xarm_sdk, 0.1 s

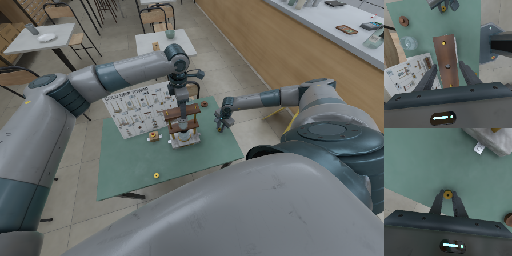R 445 -418 18, 0 1 -100, 99 17 0, 27. L 501 -168 306, 0 0 -100, -98 18 0, 72. Base. Camera 117 -34 803, 46 -23 -86, -44 -90 0
right.set_servo_cartesian([444.7, -417.6, 17.7, -179.9, -0.3, 99.7])
right.set_gripper_position(177)
left.set_servo_cartesian([501.4, -167.7, 305.5, 180.0, 0.1, -100.4])
left.set_gripper_position(476)
base.move(0.0, 0.0, 0.0)

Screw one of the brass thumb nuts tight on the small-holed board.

right.set_servo_cartesian([446.4, -412.2, 51.3, -180.3, -0.1, 100.7])
right.set_gripper_position(75)
left.set_servo_cartesian([486.6, -160.9, 330.4, 179.9, 0.1, -99.9])
base.move(0.0, -0.1, 0.0)
